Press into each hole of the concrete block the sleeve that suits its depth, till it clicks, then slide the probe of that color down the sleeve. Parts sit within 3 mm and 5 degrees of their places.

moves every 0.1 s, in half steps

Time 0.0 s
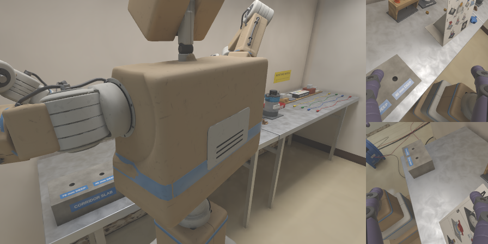C522 R496564484428558461475530592126t500426646i500574647e574482476 L421567410538565566591462484126t500575646i500426647e380541315

R501498498 L501498498
R501492498e513504503 L501492498
R502480497e536506502 L502480497e500492507
R502462497e549500502 L502462497e501480508
R502450497e549494502 L502450497e500468510
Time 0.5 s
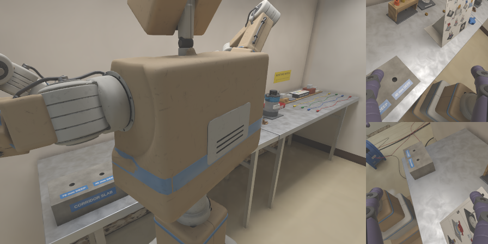C522 R496559484428558461475530592126t500426646i500574647e580483476 L421562410538565566591462484126t500575646i500426647e380539316

R501444498e542488502 L501444498e500462510
R501448498e530484503 L501448498e500462510
R500450497e524482505 L501452498e500462507
R500456497e520484507 L500456497e501464506
R501454498e522486507 L500454497e501464506
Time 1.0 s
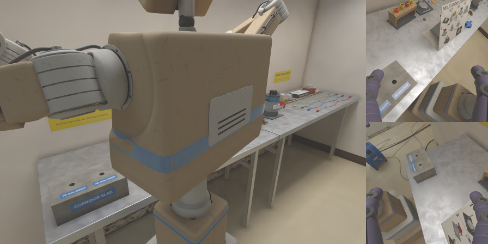C522 R496547484428558461475530592126t500426646i500574647e589479476 L421549410538565566591462484126t500575646i500426647e380529318

R502462497e520490510 L501464498e502468504
R502476497e517500513 L501476498e503480502
Re509508512 L501492498
hold
hold
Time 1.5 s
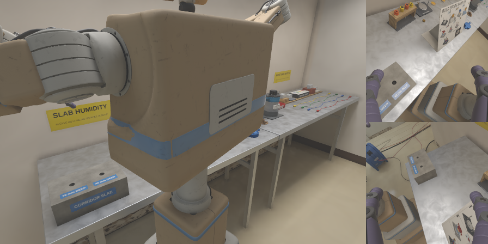C522 R496543484428558461475530592126t500426646i500574647e592479478 L421546410538565566591462484126t500575646i500426647e381525318

hold
hold
B500498500
B498493500
B497486500
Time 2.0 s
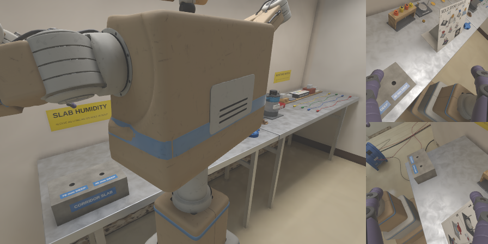C522 R497543485429558461475530592126t500426646i500574647e593479479 L422546410538565566591462484126t500575646i500426647e382525319

B495478500
B493471500
B492464500
B491459500
B490454500
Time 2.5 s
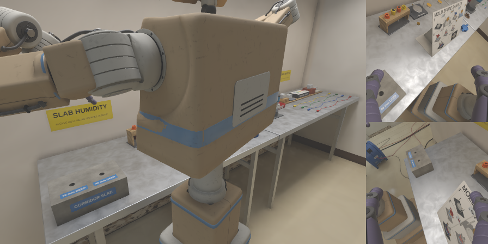C522 R512543495429558461475530592126t500426646i500574647e606479488 L437546421538565566591462484126t500575646i500426647e395525328

B488449500
B487445500
B487441500
B486439500
B486438500
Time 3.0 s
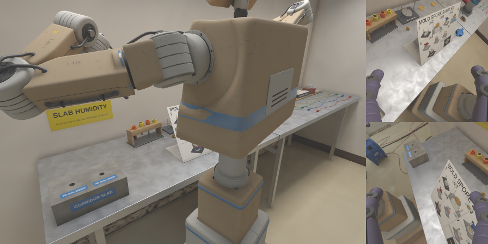C522 R534543511429558461475530592126t500426646i500574647e630479505 L459546437538565566591462484126t500575646i500426647e419525345

B486439500
B486438500
B486440500
B487443500
B488445500
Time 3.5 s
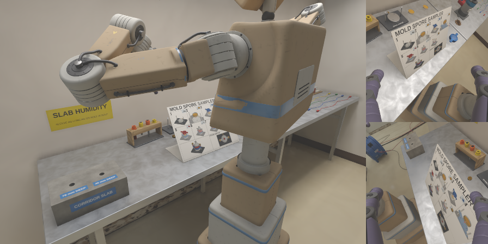C522 R563543531428558461475530592126t500426646i500574647e656479524 L488546457538565566591462485126t500575646i500426647e445525364

B489450500
B489453500
B491460500
B493467500
B494472500
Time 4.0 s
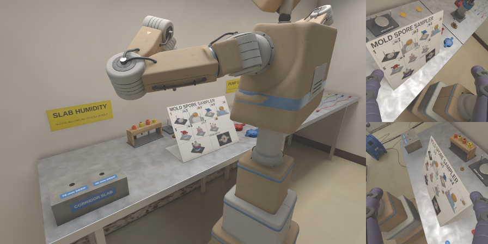C522 R580543544428558461475530592126t500426646i500574647e675479537 L506546470538565566591462485126t500575646i500426647e464525377

B495480500
B497488500
hold
B500499494
B500500483
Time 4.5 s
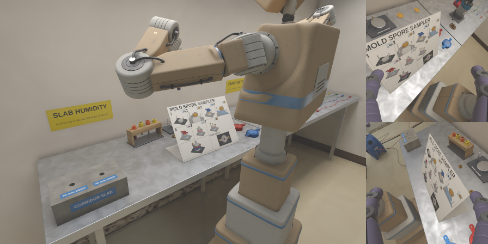C522 R584543546428558462476530592126t500426646i500574647e680479540 L509546473539565566591462484126t500575646i500426647e468525381

B500500470
B500500458
B500500447
B500500437
B500500430
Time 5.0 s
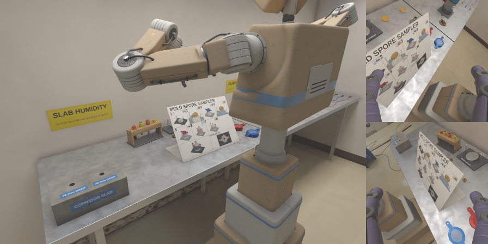C522 R601543546423558473490530595126t500426646i500574647e695479525 L515546485548565559588462470126t500575646i500426647e461525401

B500500423
B500500420
B500500418
B500500420
B500500422
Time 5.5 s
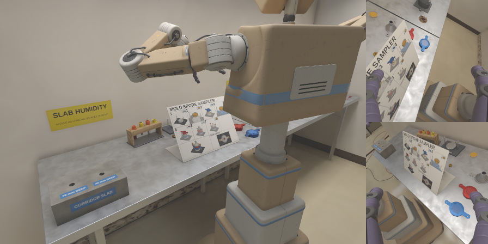C522 R630543539419558496517530594126t500426646i500574647e714479492 L531546504563565543576462447126t500575646i500426647e455525439

B500500427
B500500433
B500500441
B500500451
B500500463
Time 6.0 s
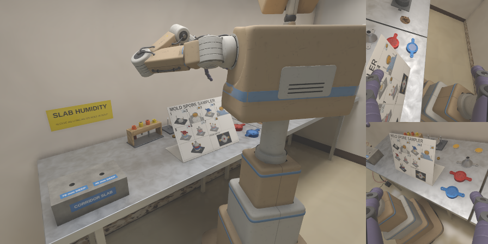C522 R653543527420558516539530587126t500426646i500574647e723479463 L548546517571565527561462430126t500575646i500426647e458525470

B500500476
B500500488
hold
hold
B500500500
E511498
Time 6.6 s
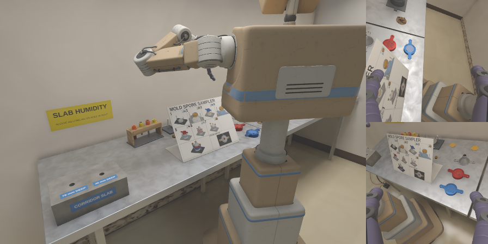C522 R655543525421558518542530586126t500426646i500574647e724479457 L550546518572565524558462428126t500575646i500426647e459525476

E534495
E566490
E598485
E627480
E647477
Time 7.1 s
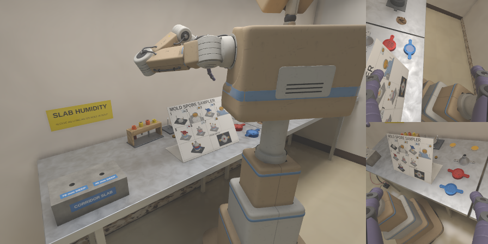C522 R655543525421558518542530586126t500426646i500574647e724479457 L550546518572565524558462428126t500575646i500426647e459525476

E658475
E659475
E647477
E626480
E596485
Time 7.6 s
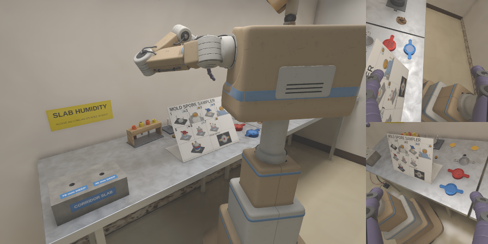C522 R655543525421558518542530586126t500426646i500574647e724479457 L550546518572565524558462428126t500575646i500426647e459525476

E561490
hold
hold
hold
hold
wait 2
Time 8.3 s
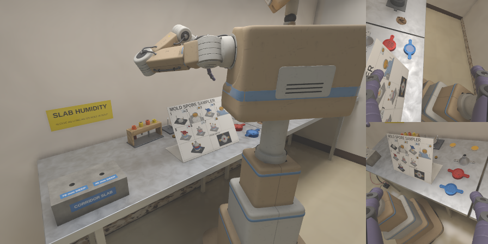C522 R655543525421558518542530586126t500426646i500574647e724479457 L550546518572565524558462428126t500575646i500426647e459525476

L496496501496492495500t500497500i500504500
L492496507491484490500t500488500i500512500
L484494515484470482500t500488500i500512500
L476492524477458473500t500490500i500511500
L469490528473450464500t500493500i500511500
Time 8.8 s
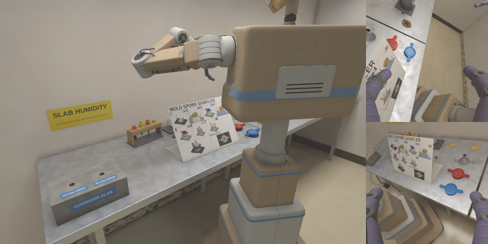C522 R655543525421558518542530586126t500426646i500574647e724479457 L548545522574559532565448445107t500562646i500439647e457527471

L465490529469446459500t500494500i500511500
L462490528468446455500t500495500i500511500
L462490528468450455500t500494500i500511500
L461492529467452454500t500493500i500511500
L460492527467454452500t500492500i500511500
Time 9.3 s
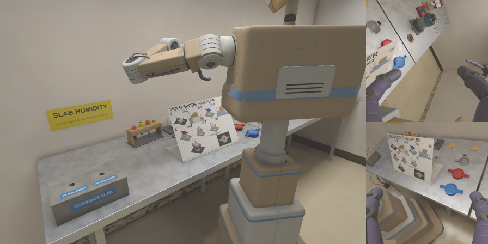C522 R655543525421558518542530586126t500426646i500574647e724479457 L539543530575544549556418489084t500554646i500453647e451530455

L458492525466454450500t500492500i500512500
L455494524465454448500t500492500i500512500
L453496525465456448500t500492500i500512500
L453498523467460445500t500492500i500505500
L450500521468460443500t500489500i500506500
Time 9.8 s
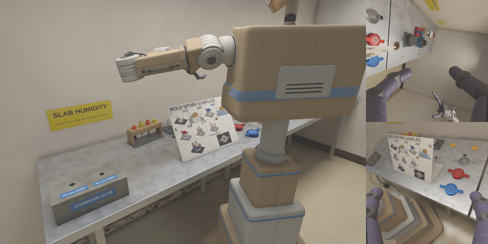C522 R655543525421558518542530586126t500426646i500574647e724479457 L526541538567528568503407535053t500540646i500471647e449526443

L450500521469462445500t500488500
L448502520468462443500t500499499i500503499
L445504519469464440500t500491497i500516495
L444506517471464440500t500496500i500501500
L444506517471464440500t500488498i500512497
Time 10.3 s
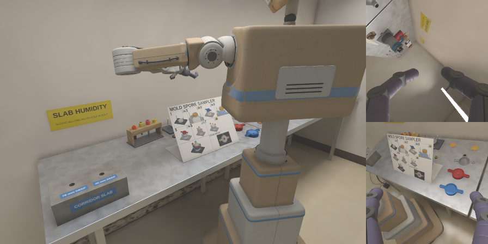C522 R655543525421558518542530586126t500426646i500574647e724479457 L512543544554518582446433550029t500527645i500481645e448520437

L444508515471466438500t500499501i500493502
L442512515472466435500
L443514513475468437500
L441516512475468437500
L440520510477468436500
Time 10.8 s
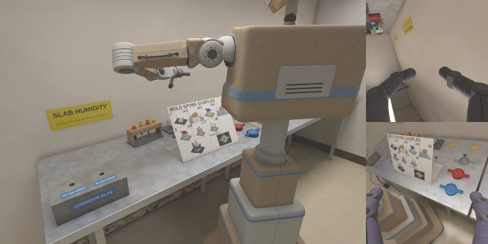C522 R655543525421558518542530586126t500426646i500574647e724479457 L497546548537514592409487539034t500526646i500475646e448518436

L442520507478468435500i500499500
L441522505478468435500
L439524504478466435500
L440528503480466435500
L442530501482468434500
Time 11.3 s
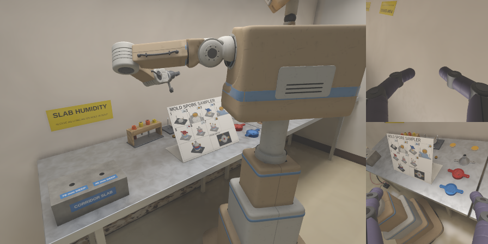C522 R655543525421558518542530586126t500426646i500574647e724479457 L480553551518516597412546509035t500526646i500474646e448518435

L441532499484466434500
L441532499484466434500
L443534496484466434500
L444536494487464435500
L445538491487462435500
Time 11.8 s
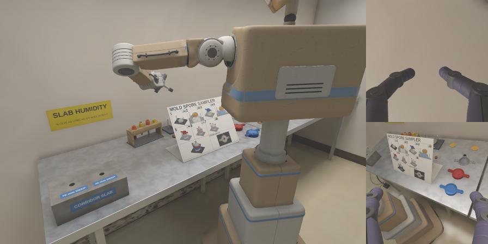C522 R655543525421558518542530586126t500426646i500574647e724479457 L465563550500524597454586479035t500526646i500474646e448520435

L445540491489462435500
L445542490489462435500
L446544487489460435500
L447544485491458436500
L451544481492458438500
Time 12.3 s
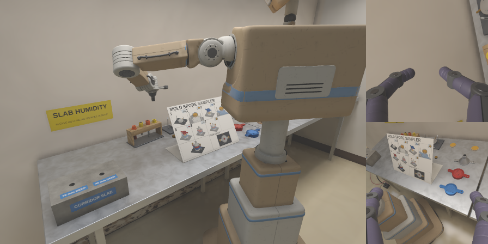C522 R655543525421558518542530586126t500426646i500574647e724479457 L451574548487536592512593465035t500526646i500474646e448521435

L452548481492456438500
L454548480492456440500
L455550476494454439500
L457548475493454442500
L460550472493452442500
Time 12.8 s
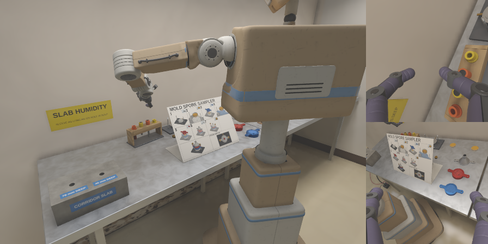C522 R655543525421558518542530586126t500426646i500574647e724479457 L438589543476554581574564479035t500526646i500474646e448524435

L460550472493448442500
L464550469494448445500
L465550469495448447500e504522513
L472548469494450452500e505524511
L475540472493452456500e511546509
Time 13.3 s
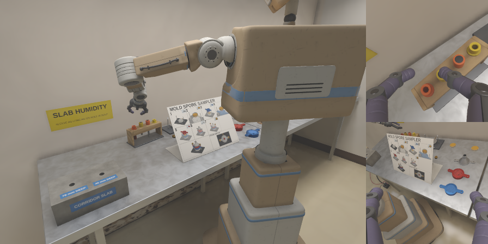C522 R655543525421558518542530586126t500426646i500574647e724479457 L428603535474571566596521516035t500526646i500474646e449530437

L482534474493460464500e519564501
L485526477496470474500e521562500
L491518484497480482500e518548503
L495510489497486490500e512530505
L498502494499492496500e507516502
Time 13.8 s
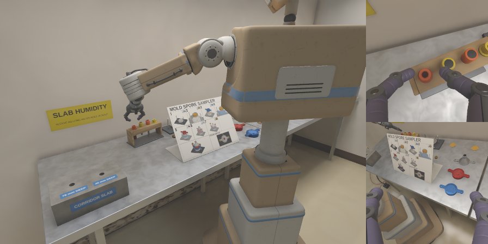C522 R655543525421558518542530586126t500426646i500574647e724479457 L424610531475579557592500540035t500526646i500474646e453543438

hold
hold
L502496499500500500500
hold
hold
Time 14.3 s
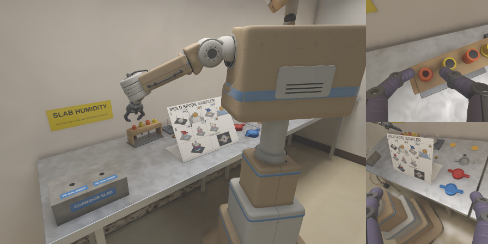C522 R655543525421558518542530586126t500426646i500574647e724479457 L424610530475579556591500541035t500526646i500474646e454544438

hold
hold
L501496496
L501494496
hold
L501494498
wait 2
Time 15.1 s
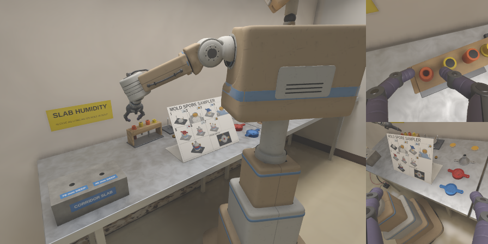C522 R655543525421558518542530586126t500426646i500574647e724479457 L424610530475579556591500541035t500526646i500474646e453543437

L499516502e512526507
L493534506e521544515
L495542504e525548513
L498538501e524540510
L501534498e521532506
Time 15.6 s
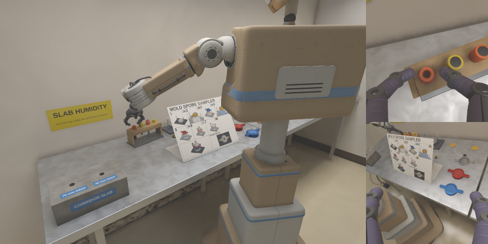C522 R655543525421558518542530586126t500426646i500574647e724479457 L423617531475579556591500541035t500526646i500474646e458552440

L501524498e514524506
L501514498e509514503
Le505506503
hold
hold
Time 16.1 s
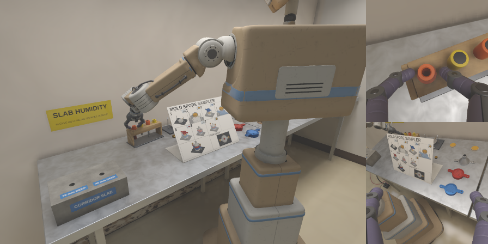C522 R655543525421558518542530586126t500426646i500574647e724479457 L423622531475579556591500541035t500526646i500474646e460555440

Lt500496500i500505500
hold
Lt500496500
Lt500496500i500505500
Lt500496500i500505500
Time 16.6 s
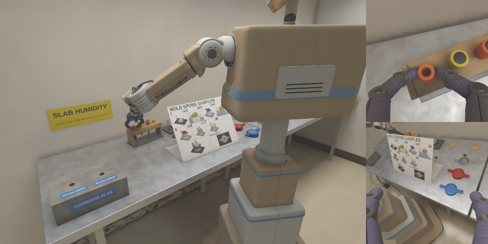C522 R655543525421558518542530586126t500426646i500574647e724479457 L423622531475579556591500541024t500521646i500480646e460555440

Lt500496500i500505500
Lt500496500i500505500
Lt500498500i500503499
Lt500495498i500509497
Lt500491496i500515494
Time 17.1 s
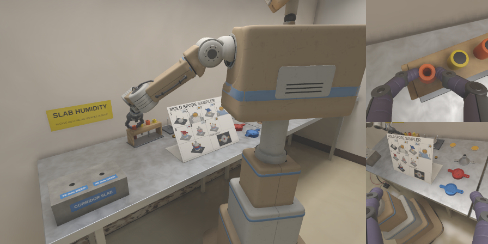C522 R655543525421558518542530586126t500426646i500574647e724479457 L423622531475579556591500541019t500518646i500483647e460555440

L501494498t500490496i500516494
L501474498t500489496i500516493e498500499
L501452498e499500496
L501428498i500516494e500502500
L499412498e502504508
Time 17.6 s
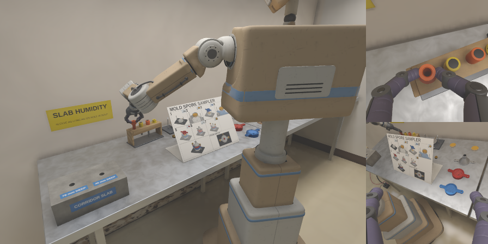C522 R655543525421558518542530586126t500426646i500574647e724479457 L423611531475579556591500541018t500518646i500484646e460555439

L498408492e502502514
L492412481500498500500e497492509
L479442452500490500500
L464472421500478500500
L456492403499470498500
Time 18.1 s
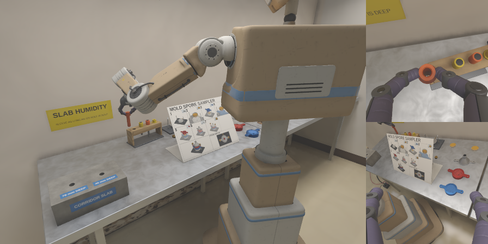C522 R655543525421558518542530586126t500426646i500574647e724479457 L417597519469579554587500550018t500518646i500484646e460554435

L455500401499466498500
L458504404498464501500
L463506411498462501500e526528467
L467504418500460500500e536544487
L472504421500460500500e542550502
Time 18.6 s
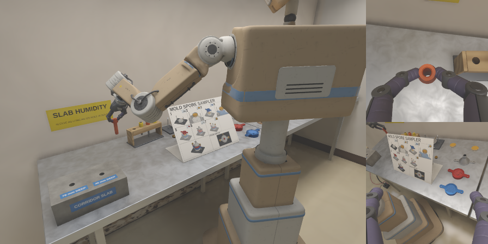C522 R655543525421558518542530586126t500426646i500574647e724479457 L408598498456579543569499572018t500518646i500484646e465560425

L478504421498460501500e543550510
L482504420498462501500e542546514
L484504419498460501500e541542517
L486504419500460500500e538534514
L489504416500460500500e538532514
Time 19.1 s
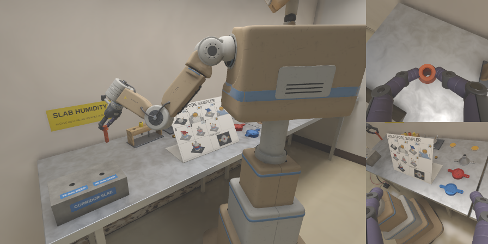C522 R655543525421558518542530586126t500426646i500574647e724479457 L402599475443579524537499593018t500518646i500484646e475570427

L492504411500460500500e538532516
L496504409498462501500e540530515
L497504407498462501500e542528508
L499504400498462501500e543524497
L503504393498462501500e543520483
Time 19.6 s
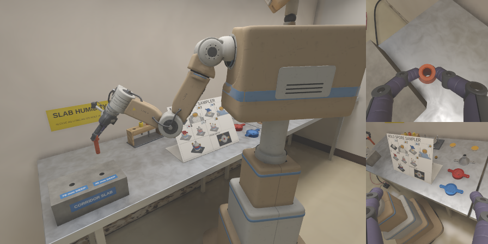C522 R655543525421558518542530586126t500426646i500574647e724479457 L400601453439579505508500600018t500518646i500484646e486578429

L506504389500464500500e541516471
L506504389500464500500e537510464
L505502400498470501500e531506465
L505502413498476501500
L504502436498484501500
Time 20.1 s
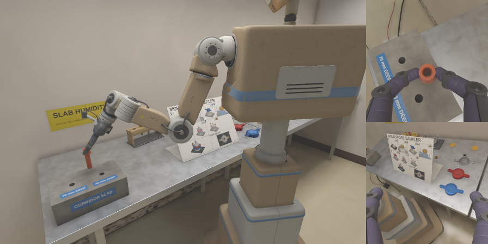C522 R655543524421558518542530586126t500426646i500574647e724479457 L402602425440579487479500598018t500518646i500484646e494580423

L503500453501490502500
L501498477
L502498491498498501500
hold
hold
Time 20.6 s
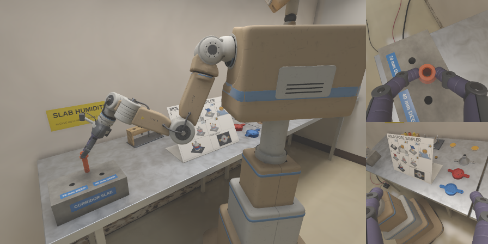C522 R655543524421558518542530586126t500426646i500574647e724479457 L402603420440579485476501597018t500518646i500484646e495580420

L500498500
hold
L500500500
L498500501
hold
L500498500
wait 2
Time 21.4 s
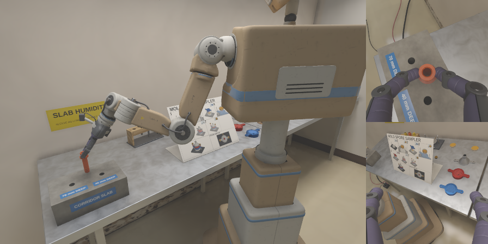C522 R655543524421558518542530586126t500426646i500574647e724479457 L402603421440579485476501597018t500518646i500484646e495580419

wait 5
L496498493
L492498486
L480500468502500499500
L470502455
L465504446
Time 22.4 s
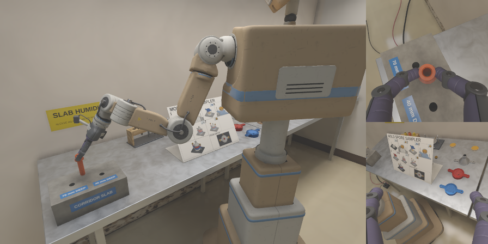C522 R655543525421558518542530586126t500426646i500574647e724479457 L398603415441579486476500597018t500518646i500484646e492578418

L465504446
L476504461
L487506477
L495508491e500492479
L499508496
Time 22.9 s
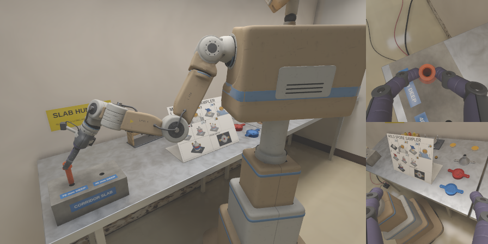C522 R655543524421558518542530586126t500426646i500574647e724479457 L392606407441579486476500597018t500518646i500484646e489575412

L500508500
L502508499
L502510499
L502512499
L502508499
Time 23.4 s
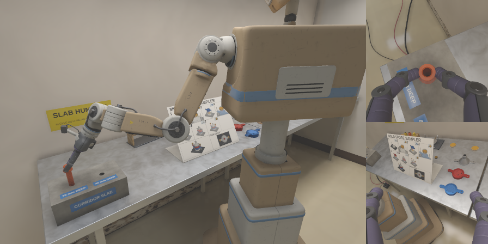C522 R655543524421558518542530586126t500426646i500574647e724479457 L392608407441579486476500597018t500518646i500484646e490574410

hold
hold
hold
L500516500
L500536500
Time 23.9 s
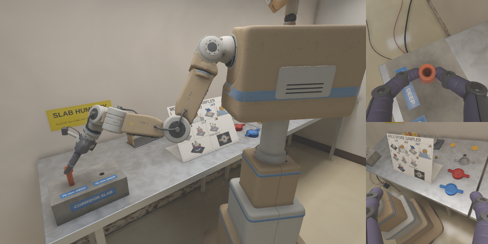C522 R655543524421558518542530586126t500426646i500574647e724479457 L392612407441579485476500597018t500518646i500484646e491574409

L499548498
L499548498
L502544499
L502540499
L504538499
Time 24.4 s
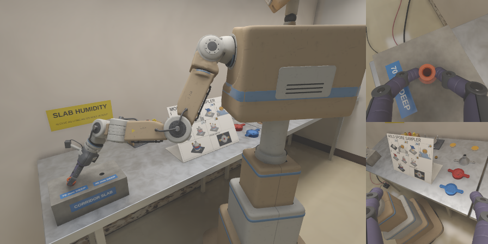C522 R655543524421558518542530586126t500426646i500574647e724479457 L392624407441579486476500597018t500518646i500484646e493574407

L506532500e504498493
L509530502
L511538501
L511540501
L508534500
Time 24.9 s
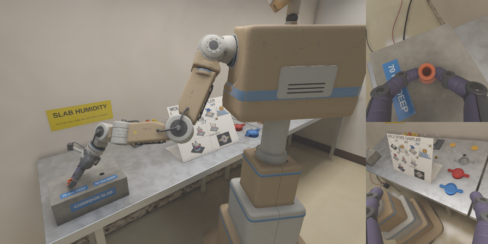C522 R656543524421558518542530586126t500426646i500574647e724479457 L392625407438577485476500597018t500517645i500483645e494574405

L496502499500500500500
hold
L496504499
hold
hold
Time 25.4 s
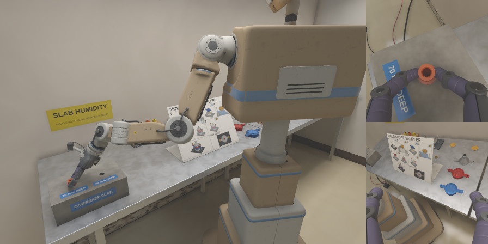C522 R656543524421558518542530586126t500426646i500574647e724479457 L392625407438577485476500597018t500517645i500483646e494574405

L498504499
L498502499
L500500500
L500498500
L500504500
L502512499
L504520501
